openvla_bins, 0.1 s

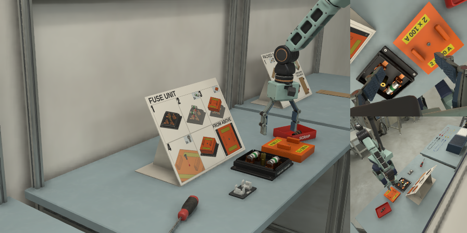R 379 51 1636, -3 96 29, 92 -9 37, 118. Base. Camera 610, 2 -96 -29

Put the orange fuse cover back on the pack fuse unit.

139 127 136 128 102 120 218 128 128 128
